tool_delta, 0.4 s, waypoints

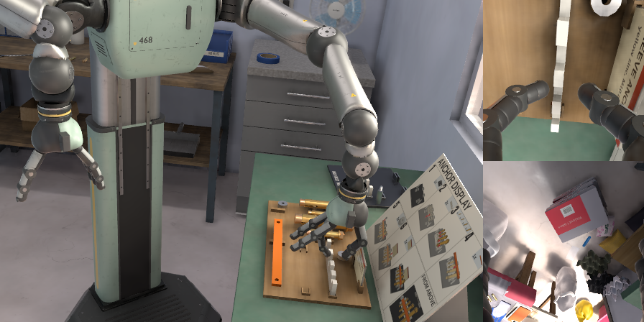R -318 541 935, 0 100 0, 82 0 57, 126, tips 0 -75 145, 23 74 147, 0 74 147, -23 74 147. L 280 711 1014, -5 100 0, 100 5 -7, 24, tips 0 22 145, 23 -102 129, 0 -20 146, -23 -102 130. Camera 788, 4 44 90, 100 -8 0

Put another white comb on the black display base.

R500500500 L499497533501501500501t500501500i500500500m500500500r500500500
